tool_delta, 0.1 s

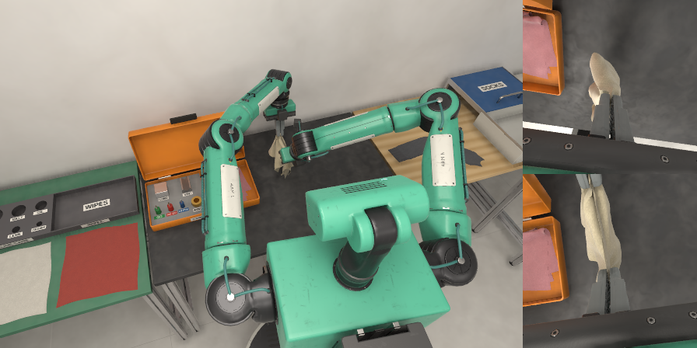R 103 950 797, -14 88 46, 96 0 29, 3. L 66 927 910, 5 98 -21, 96 1 28, 3. Base. Camera 1142, 0 79 61, 100 0 0

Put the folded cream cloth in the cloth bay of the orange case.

R499500498500499500497 L501500499500501499503 B500500500
